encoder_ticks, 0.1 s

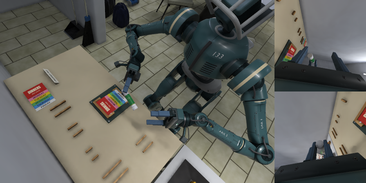R joints 40 49 -50 125 19 -33 -56, 514 -76 195, 77 62 -15, -2 -21 -98, 23. L joints 37 55 -53 130 -9 -29 -21, 499 100 210, 82 -57 0, 0 0 100, 80. Torso joints 337. Base. Camera 757 221 797, -41 -37 -84, -80 58 13
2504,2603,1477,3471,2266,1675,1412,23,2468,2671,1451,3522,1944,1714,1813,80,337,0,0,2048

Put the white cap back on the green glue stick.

2593,2678,1415,3464,2363,1655,1332,1,2463,2682,1468,3513,1943,1707,1823,80,337,0,0,2048
